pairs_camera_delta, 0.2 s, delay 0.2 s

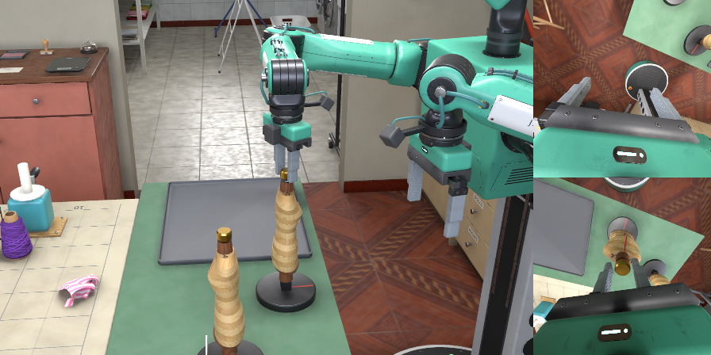R 42 -11 1344, 1 90 44, 54 36 -76, 35. L 260 52 1003, 1 90 44, -26 -42 87, 110. Base. Camera 1714, -1 -90 -44

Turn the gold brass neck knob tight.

R: position x=+0 y=+1 z=+0 rotation rx=-0.8 ry=-36.8 rz=-18.0 | L: position x=+0 y=+0 z=+0 rotation rx=+0.1 ry=+0.0 rz=+0.0 | base forward=+0 left=+0 turn_left=+0.0
